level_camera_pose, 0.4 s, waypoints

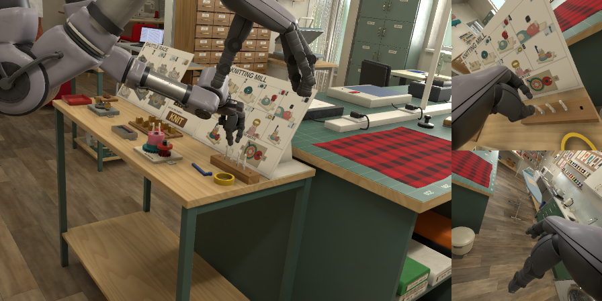R 58 107 596, 1 100 0, 99 -1 11, 96, tips 15 -12 123, 26 105 124, 5 106 125, -16 106 122, -40 102 103. L 60 395 1215, 5 99 11, -49 13 -86, 5, tips 15 -32 124, 22 -61 126, 5 -44 74, -11 -40 66, -27 -38 59. Base. Camera 496, 3 33 94, 100 -9 0
R514527399501600500599499511096t500500500i500500500m500500500r500500500l500500500 L515599554505599511451513414005t500500500i500500500m500500500r500500500l500500500 B500500500

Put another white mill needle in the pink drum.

L515605554506599511451513414005
